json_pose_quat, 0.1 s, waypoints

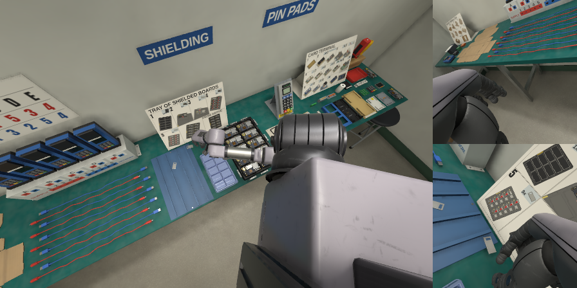R 356 -387 70, 0 1 -100, 94 -33 -1, 4, tips 15 33 124, 22 60 125, 5 44 74, -11 40 66, -27 38 60. L 299 360 194, 0 0 -100, -100 0 0, 96, tips 15 12 123, 26 -105 124, 5 -106 125, -16 -106 122, -40 -102 103. Base. Head -76 66. Camera 174 -58 900, 10 -40 -91, -97 -24 0
{"right": {"position": [0.356, -0.387, 0.070], "rotation": [0.006, -0.815, -0.580, -0.003], "gripper": 0.004, "thumb": [0.015, 0.033, 0.124], "index": [0.022, 0.060, 0.125], "middle": [0.005, 0.044, 0.074], "ring": [-0.011, 0.040, 0.066], "little": [-0.027, 0.038, 0.060]}, "left": {"position": [0.299, 0.360, 0.194], "rotation": [0.001, -0.708, 0.707, 0.000], "gripper": 0.096, "thumb": [0.015, 0.012, 0.123], "index": [0.026, -0.105, 0.124], "middle": [0.005, -0.106, 0.125], "ring": [-0.016, -0.106, 0.122], "little": [-0.040, -0.102, 0.103]}, "base": [0.000, 0.000, 0.000], "head": [-1.326, 1.148]}

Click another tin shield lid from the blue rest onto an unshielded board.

{"right": {"position": [0.404, -0.375, 0.060], "rotation": [0.002, -0.942, -0.334, 0.000], "index": [0.022, 0.060, 0.126], "middle": [0.005, 0.043, 0.073], "ring": [-0.012, 0.040, 0.065], "little": [-0.027, 0.038, 0.059]}, "left": {"rotation": [0.000, -0.707, 0.707, 0.000]}, "head": [-1.312, 1.148]}
